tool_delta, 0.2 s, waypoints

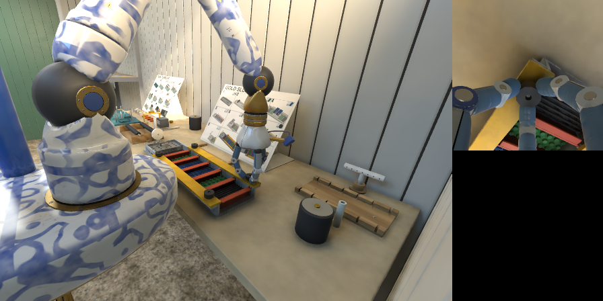R 81 283 516, 1 100 0, -74 1 -67, 20, tips 0 -17 146, 16 9 146, -16 9 146. Base. Camera 348, 2 38 93, 100 -4 0

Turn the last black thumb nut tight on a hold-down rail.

R501500500500500499511t500493500i505503500m494503501 B500500500
